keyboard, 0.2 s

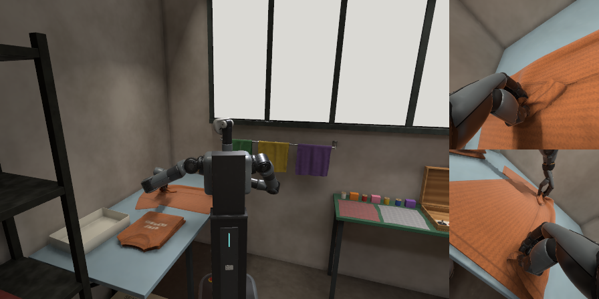R -75 854 1818, 0 100 -1, -96 0 29, 4, tips 18 41 120, 25 60 123, 6 64 123, -14 62 121. L -502 848 1910, 0 100 1, 7 1 -100, 5, tips 18 -41 120, 25 -61 123, 6 -64 124, -14 -62 121. Base. Camera 1680, 0 26 97, 100 1 0

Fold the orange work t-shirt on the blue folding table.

R> a1 x4 thumb 0 2 -1 index 0 -2 0 middle 0 -2 0 ring 0 -2 0 L> x5 thumb 0 -2 -1 index 0 1 0 middle 0 3 -1 ring 0 2 0
